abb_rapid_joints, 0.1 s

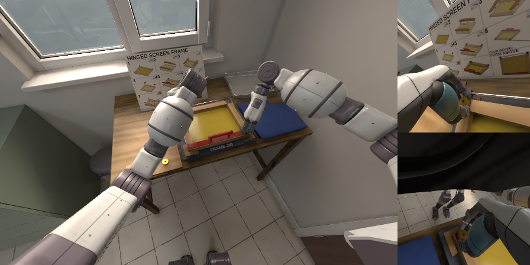R joints 72 55 -57 95 104 -99 -101, 587 -308 80, 0 -1 -100, -74 67 0, 20, tips 21 37 152, 34 77 154, 9 77 154. L joints 57 2 -36 92 -16 -111 70, 765 15 78, 0 0 -100, -70 -72 0, 19, tips 22 -38 152, 34 -77 154, 8 -77 153. Torso joints 487. Base. Head -8 54. Camera 185 -10 642, 59 -8 -80, -13 -99 0
T_ROB_R: MoveAbsJ [71.9,54.6,-57.0,94.7,104.0,-99.1,-101.1], vmax, fine, tool0;
T_ROB_R: g_MoveTo 20.3;
T_ROB_R: Set_thumb [21.4,36.6,152.4];
T_ROB_R: Set_index [34.0,77.1,154.5];
T_ROB_R: Set_middle [9.3,77.4,153.9];
T_ROB_L: MoveAbsJ [57.2,1.6,-35.6,91.6,-16.4,-110.7,70.2], vmax, fine, tool0;
T_ROB_L: g_MoveTo 18.5;
T_ROB_L: Set_thumb [21.5,-38.4,152.2];
T_ROB_L: Set_index [33.6,-77.4,154.1];
T_ROB_L: Set_middle [8.5,-77.3,153.2];
Set_torso [486.7];
Set_base [0.0,0.0,0.0];
Set_head [-7.7,53.6];

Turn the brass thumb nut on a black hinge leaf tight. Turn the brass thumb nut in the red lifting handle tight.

T_ROB_R: MoveAbsJ [71.9,54.6,-57.0,94.8,104.0,-99.1,-101.0], vmax, fine, tool0;
T_ROB_R: g_MoveTo 4.3;
T_ROB_R: Set_thumb [22.5,45.7,150.3];
T_ROB_R: Set_index [32.7,70.9,152.7];
T_ROB_R: Set_middle [8.3,73.3,152.9];
T_ROB_L: MoveAbsJ [57.2,1.7,-35.5,91.8,-16.4,-110.8,70.1], vmax, fine, tool0;
T_ROB_L: g_MoveTo 3.5;
T_ROB_L: Set_thumb [22.3,-51.2,149.4];
T_ROB_L: Set_index [32.7,-70.1,152.2];
T_ROB_L: Set_middle [9.1,-72.0,152.4];
Set_base [0.0,0.1,0.0];
Set_head [-7.6,53.6];
